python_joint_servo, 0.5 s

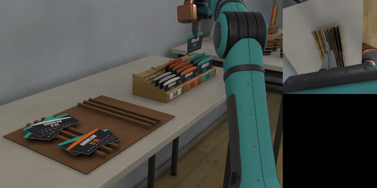R joints 56 30 51 0 98 -143, 549 -731 173, 0 0 -100, -100 6 0, 0. Camera 16 602 430, 48 -81 -34, -86 -51 2
arm.servo_j([0.984, 0.528, 0.896, 0.006, 1.712, -2.491])
arm.gripper.move(0.000)

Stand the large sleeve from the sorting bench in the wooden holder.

arm.servo_j([0.984, 0.516, 0.962, 0.005, 1.658, -2.491])
